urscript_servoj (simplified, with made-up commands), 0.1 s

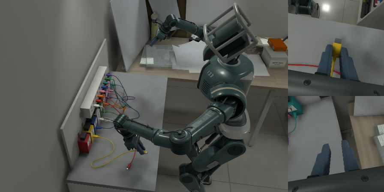R joints 36 78 -11 116 75 -87 28, 461 -408 260, 57 -1 -82, 0 -100 1, 22. L joints 88 53 -98 82 102 -105 -154, 420 347 86, -48 3 -88, 6 100 0, 15. Torso joints 381. Base. Camera 318 1189 1175, 9 -75 -65, -99 -13 2
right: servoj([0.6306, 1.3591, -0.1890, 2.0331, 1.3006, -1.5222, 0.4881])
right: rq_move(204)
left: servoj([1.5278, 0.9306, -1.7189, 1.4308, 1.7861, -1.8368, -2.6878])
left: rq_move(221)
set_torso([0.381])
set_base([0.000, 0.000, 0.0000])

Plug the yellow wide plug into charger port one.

right: servoj([0.6317, 1.3580, -0.1900, 2.0325, 1.3001, -1.5230, 0.4879])
left: servoj([1.5303, 0.9255, -1.6881, 1.3744, 1.8462, -1.8446, -2.5612])
left: rq_move(255)
set_base([0.000, 0.000, -0.0003])
